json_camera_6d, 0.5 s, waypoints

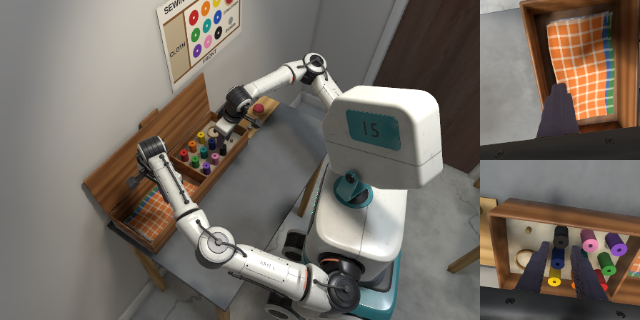R -62 -70 1268, -23 45 87, -55 67 -49, 35. L -231 123 1107, -1 58 81, -83 -46 31, 0. Base. Camera 1107, 1 -58 -81
{"right": {"position": [-0.062, -0.070, 1.268], "rotation": [0.802, 0.590, -0.095, -0.553, 0.672, -0.492], "gripper": 0.035}, "left": {"position": [-0.231, 0.123, 1.107], "rotation": [-0.553, 0.675, -0.488, -0.833, -0.456, 0.314], "gripper": 0.000}, "base": [0.000, 0.000, 0.000]}

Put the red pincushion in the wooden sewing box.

{"right": {"position": [0.037, -0.211, 1.355], "rotation": [0.803, 0.590, -0.089, -0.552, 0.677, -0.488], "gripper": 0.062}, "left": {"position": [-0.231, 0.123, 1.107], "rotation": [-0.553, 0.675, -0.487, -0.833, -0.456, 0.314], "gripper": 0.000}, "base": [0.000, 0.000, 0.000]}
